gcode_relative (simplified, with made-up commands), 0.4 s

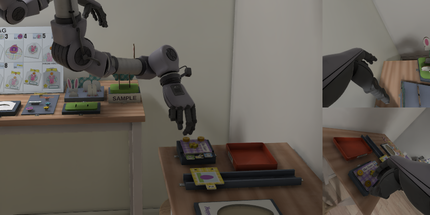R 378 -326 78, 0 0 -100, -28 -96 0, 32, tips 15 24 125, 23 70 126, 5 70 125, -11 40 67, -27 38 60. L 593 424 282, 0 0 -100, -100 0 0, 96, tips 15 12 123, 26 -105 124, 5 -106 125, -16 -106 122, -40 -102 103. Base. Camera -656 -1325 609, 65 69 -31, 73 -68 0

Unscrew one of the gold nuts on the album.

T1 G91 G1 X5.7 Y-0.5 Z-5.7
